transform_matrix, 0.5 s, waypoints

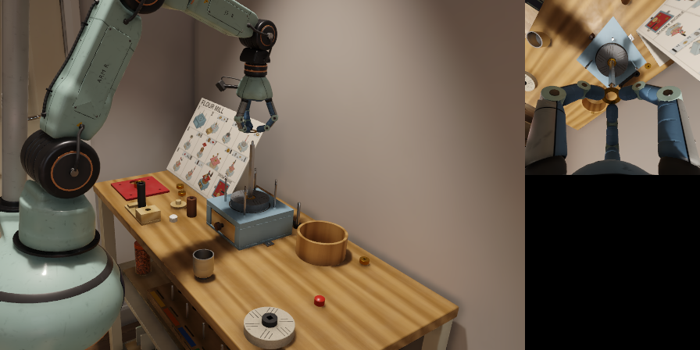R 479 68 295, 0 1 -100, 95 30 0, 23, tips 0 -21 133, 16 9 133, -16 9 133. Base. Camera -203 -941 641, 54 76 -36, 82 -57 5
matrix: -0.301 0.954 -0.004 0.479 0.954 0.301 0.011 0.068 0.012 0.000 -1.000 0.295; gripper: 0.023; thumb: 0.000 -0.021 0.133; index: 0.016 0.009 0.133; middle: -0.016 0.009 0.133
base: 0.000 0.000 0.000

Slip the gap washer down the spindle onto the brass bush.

matrix: -0.300 0.954 0.003 0.484 0.954 0.300 0.003 0.062 0.002 0.004 -1.000 0.286; gripper: 0.008; thumb: 0.000 -0.017 0.131; index: 0.010 0.006 0.129; middle: -0.011 0.006 0.129
